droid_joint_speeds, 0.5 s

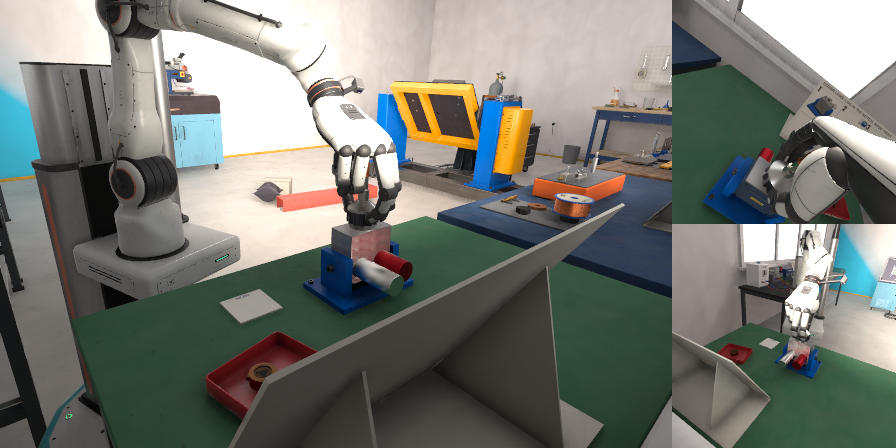R joints -9 -2 109 -37 49 29, 621 44 161, 1 1 -100, 94 -33 0, 47, tips 21 32 176, 34 100 178, 9 100 178, -15 60 80, -31 59 72. Torso joints 395. Camera 927 -580 381, -47 81 -34, 86 51 3

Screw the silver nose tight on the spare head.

[-0.28, 0.40, -0.47, -0.84, 1.28, 1.24, 0.76, 0.000, 0.000, 0.000, 0.000, 0.000, 0.000, 0.000, 0.000, 0.000, 0.000, 0.000, 0.000, 0.000, 0.000, 0.000, 0.000]
